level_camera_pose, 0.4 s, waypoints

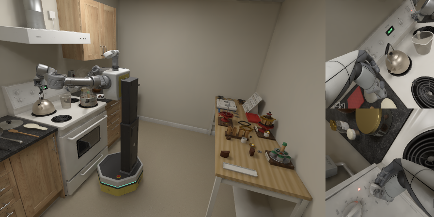R -1218 709 2236, -90 3 44, 20 91 35, 17, tips 16 33 134, 26 66 135, 7 65 135, -11 43 71. L -1074 531 1549, 0 100 0, 84 0 -55, 17, tips 16 -28 122, 18 -74 124, 7 -47 80, -11 -44 71. Base. Camera 1772, 3 37 93, 100 -9 0
R196677809410503544520591535017t500500500i500500500m500500500r500500500 L231633637500600500584500445017t500500500i500500500m500500500r500500500 B500500500

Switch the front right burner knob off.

R195677809410503544520591535003t501507500i500492500m500492500 L232633637t500499501
